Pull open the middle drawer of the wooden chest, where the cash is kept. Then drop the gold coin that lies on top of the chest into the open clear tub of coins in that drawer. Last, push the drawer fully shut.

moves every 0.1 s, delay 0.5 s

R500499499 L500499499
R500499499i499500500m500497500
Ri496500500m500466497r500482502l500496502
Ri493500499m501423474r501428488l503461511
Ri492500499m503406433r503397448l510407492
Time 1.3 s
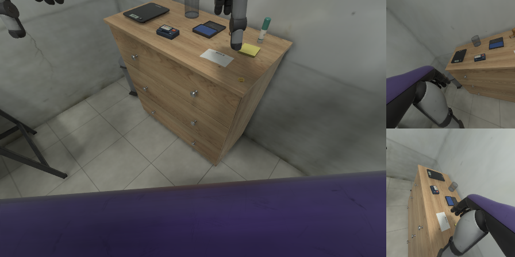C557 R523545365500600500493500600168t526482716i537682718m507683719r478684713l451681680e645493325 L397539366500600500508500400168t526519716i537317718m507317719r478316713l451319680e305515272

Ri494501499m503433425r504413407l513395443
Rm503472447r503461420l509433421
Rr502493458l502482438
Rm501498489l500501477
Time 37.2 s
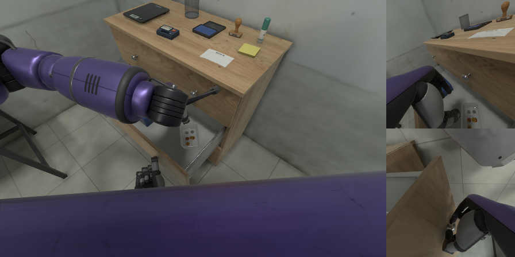C557 R450685326488472595471593523010t528558694i530609697m511579609r483575598l461573589e578666258 L485636359521596520553506415039t526464711i526373713m511423630r483430615l463432604e372555332

R538500542e532489522
R537500542e531488521
R538500542e530488520
R538500542e529487519
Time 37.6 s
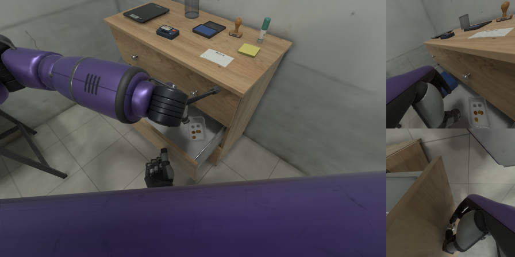C557 R460685339487472595470593523010t528558694i530609697m511579609r483575598l461573589e590664266 L485636359521596520553506415039t526464711i526373713m511423630r483430615l463432604e372555332

R537500541e527486518
R535500538e525486516
R531500534e522488514
R528500531e518489513
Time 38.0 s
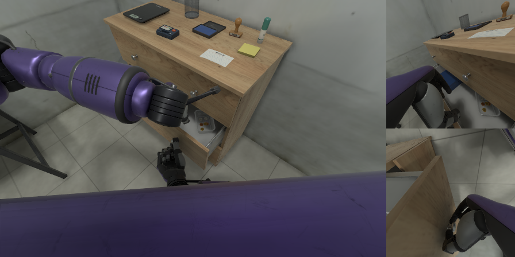C557 R474685354487472595470593523010t528558694i530609697m511579609r483575598l461573589e604660273 L485636359521596520553506415039t526464711i526373713m511423630r483430615l463432604e372555332

R525499527e514490511
R521499522e511491509
R518500519e508493508
R516499517e507494507
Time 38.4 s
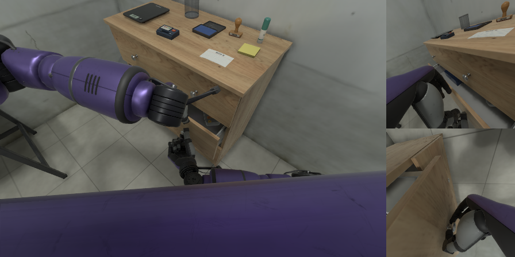C557 R487685369487472595470593524010t528558694i530609697m511579609r483575598l461573589e616655280 L485636359521596520553506415039t526464711i526373713m511423630r483430615l463432604e372555332

R517499517e507494507
R517499517e507494508
R515500516e506494507
R513500513e504495506
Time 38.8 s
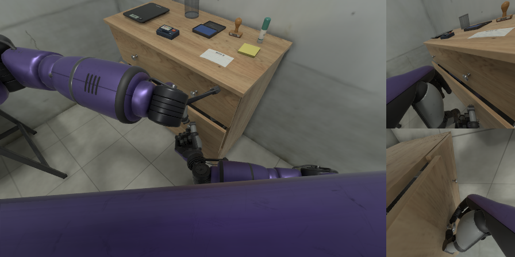C557 R495685378488472595470593524010t528558694i530609697m511579609r483575598l461573589e623651283 L485636359521596520553506415039t526464711i526373713m511423630r483430615l463432604e372555332

R511499510
hold
hold
hold
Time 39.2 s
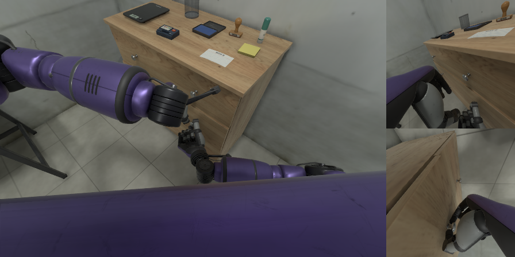C557 R499685383488472595470593524010t528558694i530609697m511579609r483575598l461573589e626649284 L485636359521596520553506415039t526464711i526373713m511423630r483430615l463432604e372555332

R506500504t502508498i502492497
R501500499t500500501i500499500l500500501
R500500498t500498500i500501500l500500501
R500499497t500500499l501500500
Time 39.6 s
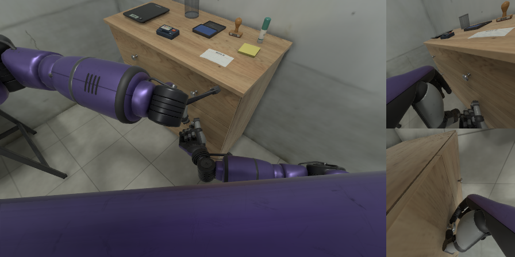C557 R500685384487472595470592523010t528558694i530609696m511579609r483575598l461573589e627649285 L485636359521596520553506415039t526464711i526373713m511423630r483430615l463432604e372555332

R496499494t500499499i500501499l501500500
R491499489t500498499i500502499e490503500
R485499483t499489504i498511508m500498507r500496504l501497504e486505499
R482498479t498484515i497517523m500499510r500495507l502496506e482508496
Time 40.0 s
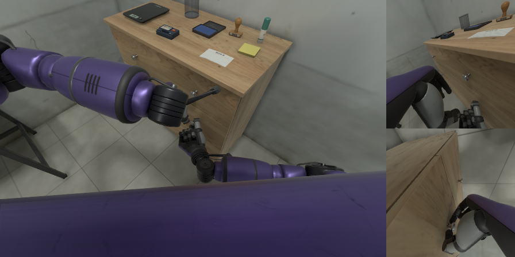C557 R500685384489472595471593524012t528556695i530610697m511579609r483575598l461573589e626649284 L485636359521596520553506415039t526464711i526373713m511423630r483430615l463432604e372555332

R478499474t498477523i498516520m500501512r500497511l502497510e478511492
R474499470t498480518i499505509m500500511r500499507l501499508e475512491
R475499470i499504502m500499509l501499505e475511491
R478499474t500498501i499503501m500498507r500500504l501500503e477509491
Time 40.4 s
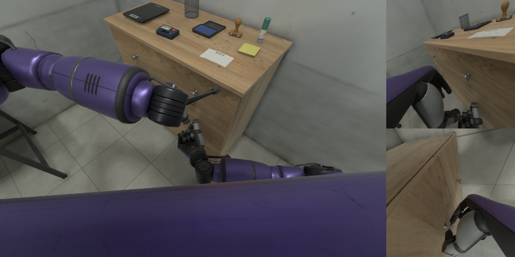C557 R497685381488471595472593524016t528554694i530613697m511579610r483575598l461573589e625650283 L485636359521596520553506415039t526464711i526373713m511423630r483430615l463432604e372555332

R482499480t500499499l501500503e482506493
R487499485t501503499r500500504l501500503e486504496
R493500491r500500504l500500502
hold
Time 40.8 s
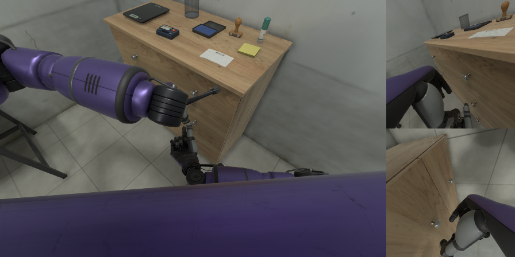C557 R487685369488472595472593524049t525528717i527630718m511577625r483571609l462569600e617654280 L485636359521596520553506415039t526464711i526373713m511423630r483430615l463432604e372555332

hold
hold
hold
hold
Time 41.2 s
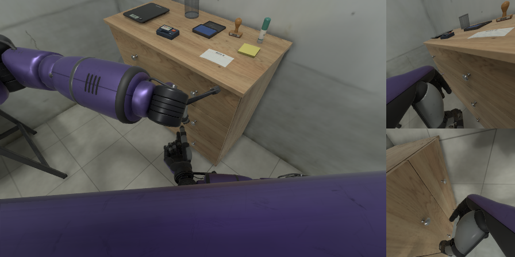C557 R480685361489471595472593524050t526528718i526633719m511576630r483571613l463568603e609658276 L485636359521596520553506415039t526464711i526373713m511423630r483430615l463432604e372555332

hold
hold
hold
hold
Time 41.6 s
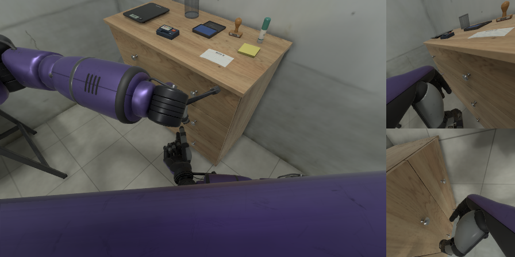C557 R480685361488471595472593524049t526530718i526633719m511576630r483571616l462568604e608658276 L485636359521596520553506415039t526464711i526373713m511423630r483430615l463432604e372555332

hold
hold
hold
hold
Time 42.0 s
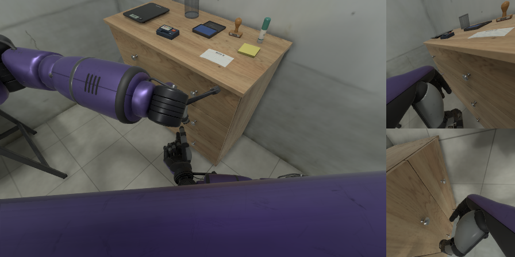C557 R480685361488471595472593524049t526530718i526633719m511576630r483571616l462568604e608658276 L485636359521596520553506415039t526464711i526373713m511423630r483430615l463432604e372555332

hold
hold
hold
hold
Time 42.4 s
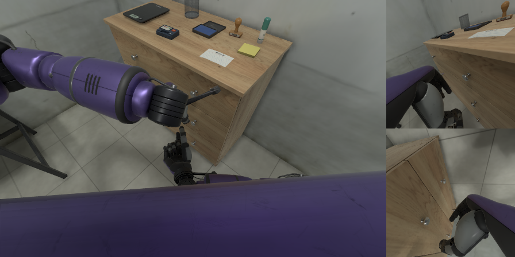C557 R480685361488471595472593524049t526530718i526633719m511576630r483571616l462568604e608658276 L485636359521596520553506415039t526464711i526373713m511423630r483430615l463432604e372555332

done
